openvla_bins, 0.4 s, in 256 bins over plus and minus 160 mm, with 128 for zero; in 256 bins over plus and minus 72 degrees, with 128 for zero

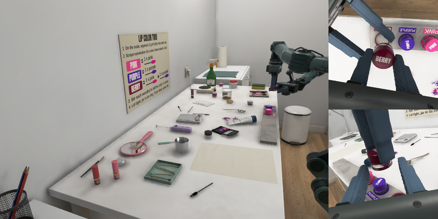R 631 -111 1287, -90 19 -40, -44 -26 86, 46. L 615 -133 1271, 4 95 32, -56 28 -77, 33. Base. Camera 458, -5 -95 -32

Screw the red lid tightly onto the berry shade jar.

176 119 148 128 128 128 107 125 151 139 128 129 127 3 128 128 128
